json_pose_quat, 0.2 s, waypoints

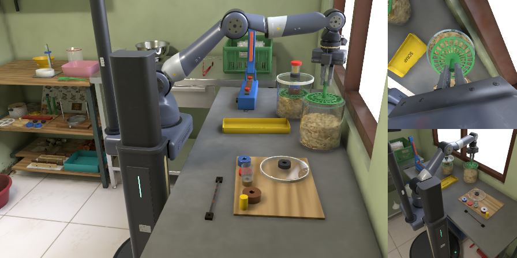R 138 -630 261, 0 1 -100, -32 -95 -1, 12. Base. Camera -1236 -492 681, 88 24 -41, 25 -97 -5
{"arm": {"position": [0.138, -0.630, 0.261], "rotation": [0.004, -0.987, 0.161, -0.001], "gripper": 0.012}, "base": [0.000, 0.000, 0.000]}

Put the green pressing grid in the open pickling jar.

{"arm": {"position": [0.148, -0.630, 0.247], "gripper": 0.000}}
